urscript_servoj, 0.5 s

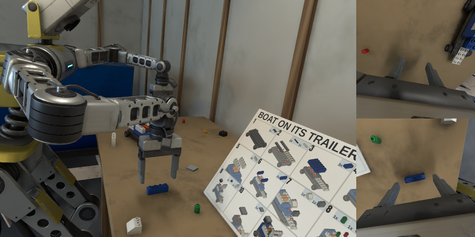R joints 74 65 -82 112 81 -86 123, 400 -286 57, 0 0 -100, -97 -24 0, 86. L joints 100 55 -105 93 96 -83 -30, 476 303 113, 0 0 -100, -91 -41 0, 54. Torso joints 332. Base. Camera 301 -930 419, 21 94 -27, 98 -19 9
servoj([1.2888, 1.1313, -1.4362, 1.9541, 1.4160, -1.5023, 2.1474]) # right
rq_move(55) # right
servoj([1.7534, 0.9661, -1.8371, 1.6166, 1.6718, -1.4509, -0.5186]) # left
rq_move(129) # left
set_torso([0.332])
set_base([0.000, 0.000, 0.0000])

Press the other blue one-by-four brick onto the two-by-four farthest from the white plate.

servoj([1.2879, 1.1308, -1.4366, 1.9539, 1.4155, -1.5018, 2.1474]) # right
servoj([1.7368, 0.9613, -1.8564, 1.5877, 1.6610, -1.4197, -0.5437]) # left
set_base([0.000, 0.000, -0.0003])
